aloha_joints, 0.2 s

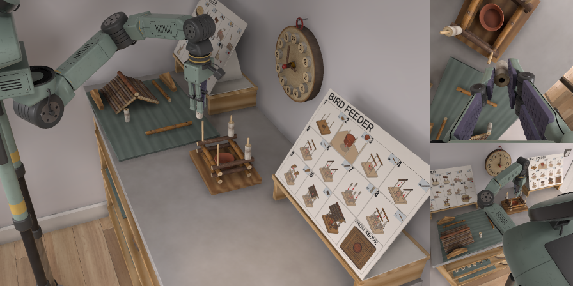R joints -32 112 74 93 66 104 -10, 686 -160 238, 0 1 -100, -84 -54 0, 18. Torso joints 604. Base. Camera 233 -1357 982, 32 76 -57, 92 -38 1
[-0.558, 1.957, 1.293, 1.631, 1.159, 1.814, -0.179, 0.15, 0.604, 0.000, 0.000, 0.000]

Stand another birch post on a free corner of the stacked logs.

[-0.408, 1.944, 1.333, 1.545, 1.189, 1.806, -0.072, 0.08, 0.604, 0.000, 0.000, 0.000]
